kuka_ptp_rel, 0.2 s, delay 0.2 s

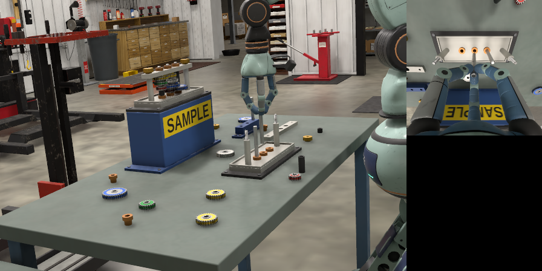R joints -7 5 127 -1 40 -29, 344 42 144, 0 0 -100, 81 59 0, 4, tips 0 -10 146, 8 4 146, -10 5 146. Torso joints 272. Base. Camera 314 1521 438, 12 -96 -23, -99 -11 -8

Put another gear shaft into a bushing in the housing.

PTP_REL {A1 0.00, A2 1.23, A3 0.51, A4 -0.05, A5 -1.73, A6 0.07}
GRIP(0.0)
